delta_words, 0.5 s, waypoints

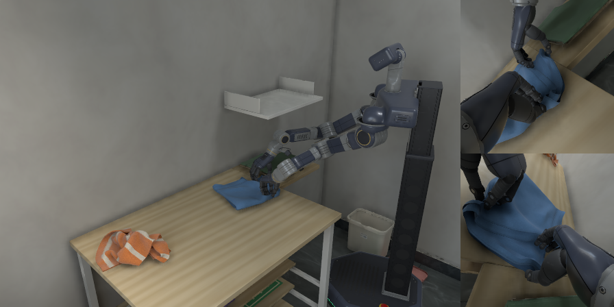R 139 909 1776, -4 100 6, -88 -1 -47, 55, tips 15 11 124, 21 82 125, 5 82 125, -12 81 122, -28 83 109. L 170 911 1630, -6 99 11, 49 13 -86, 0, tips 18 -34 124, 22 -51 126, 2 -48 126, -13 -47 122, -27 -49 110. Base. Camera 1735, -1 39 92, 100 3 0

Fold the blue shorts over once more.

R right 6 up 2 away 4 tipaway 1 tipright 3 close 1t500501500i500501500m500499500r500501500l500501500 L down 4 near 2 ccw 1t503458478i496526487m503512493r500500500l499500500 B500500500
